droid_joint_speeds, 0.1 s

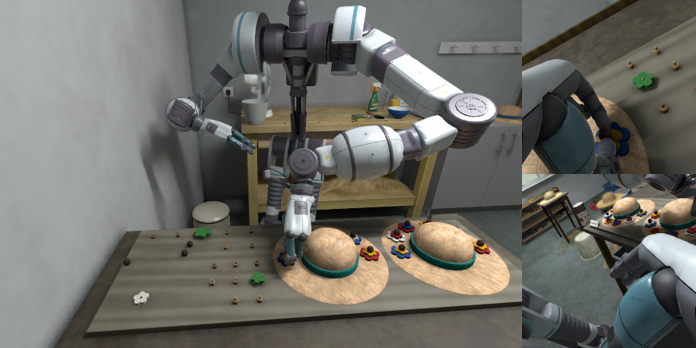R joints -9 48 3 136 103 -85 -5, 222 -175 202, -69 37 -62, 51 86 -4, 119, tips 21 -14 152, 30 130 154, 6 130 155. L joints 68 45 -91 113 17 -76 105, 621 125 34, 9 -11 -99, -93 -35 -4, 6, tips 23 -39 132, 27 -74 136, 9 -56 78. Torso joints 549. Base. Camera 1189 247 541, -86 -30 -41, -32 95 -1

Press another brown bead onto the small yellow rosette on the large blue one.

[0.00, 0.00, 0.00, 0.00, 0.00, 0.00, 0.00, 0.00, 0.000, 0.000, 0.000, 0.000, 0.000, 0.000, 0.000, 0.000, 0.000, 0.00, 0.00, 0.00, 0.00, 0.00, 0.00, 0.00, 0.90, 0.000, 0.023, -0.001, -0.010, -0.045, -0.008, 0.000, 0.010, 0.051, 0.000, 0.000, 0.000, 0.00]
